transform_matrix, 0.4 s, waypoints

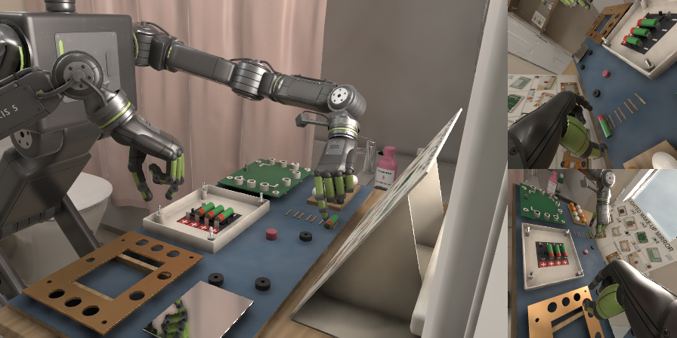R 443 -172 140, -1 0 -100, 71 70 -1, 9, tips 15 29 124, 16 64 125, 6 44 75, -10 40 66, -21 39 60. L 648 119 56, 21 0 -98, 1 100 0, 48, tips 15 -4 125, 15 -90 126, 6 -43 74, -10 -40 66, -22 -39 60. Base. Camera 894 -661 423, -46 82 -34, 87 50 3
right matrix: -0.700 0.714 -0.011 0.443 0.714 0.700 -0.003 -0.172 0.006 -0.010 -1.000 0.140; gripper: 0.009; thumb: 0.015 0.029 0.124; index: 0.016 0.064 0.125; middle: 0.006 0.044 0.075; ring: -0.010 0.040 0.066; little: -0.021 0.039 0.060
left matrix: -0.977 0.009 0.211 0.648 0.010 1.000 0.001 0.119 -0.211 0.003 -0.977 0.056; gripper: 0.048; thumb: 0.015 -0.004 0.125; index: 0.015 -0.090 0.126; middle: 0.006 -0.043 0.074; ring: -0.010 -0.040 0.066; little: -0.022 -0.039 0.060
base: 0.000 0.000 0.000

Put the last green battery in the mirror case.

right gripper: 0.010; index: 0.015 0.063 0.125; ring: -0.009 0.040 0.066
left matrix: -0.976 0.001 0.216 0.647 0.003 1.000 0.010 0.119 -0.216 0.010 -0.976 0.030; gripper: 0.031; thumb: 0.015 -0.015 0.124; index: 0.015 -0.078 0.125
